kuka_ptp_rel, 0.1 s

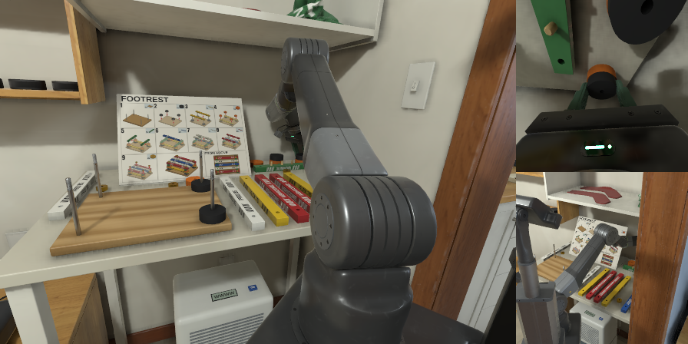R joints 48 64 42 -22 65 -110, 453 -652 36, -13 -37 -92, 94 -34 0, 50. Torso joints 431. Base. Camera 12 324 286, 54 -79 -30, -82 -58 4

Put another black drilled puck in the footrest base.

PTP_REL {A1 -0.09, A2 -0.24, A3 -0.40, A4 0.10, A5 0.82, A6 -0.26}
GRIP(39.6)
